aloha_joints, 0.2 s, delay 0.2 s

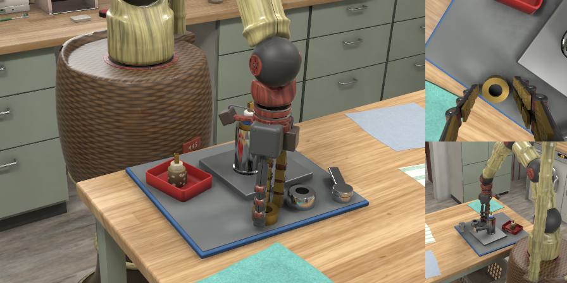R joints 20 23 32 90 0 34 -41, 566 -198 38, 0 0 -100, -36 93 0, 66. Torso joints 255. Camera 1138 -1024 674, -58 68 -45, 76 65 2
[0.355, 0.403, 0.565, 1.566, -0.003, 0.601, -0.720, 0.50, 0.255]

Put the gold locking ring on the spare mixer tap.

[0.354, 0.407, 0.568, 1.564, -0.002, 0.594, -0.720, 0.28, 0.255]
